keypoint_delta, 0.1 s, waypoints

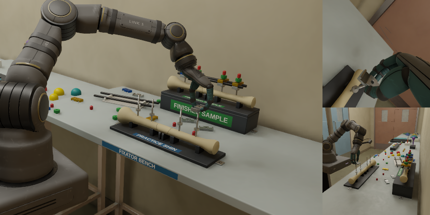R 131 272 877, 0 100 0, 79 0 -62, 18, tips 13 23 104, 20 54 105, 5 54 105. Base. Camera 423, 2 31 95, 100 -7 0

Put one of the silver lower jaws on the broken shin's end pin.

R500508500512500491488500509t501510497i500497499m500495498
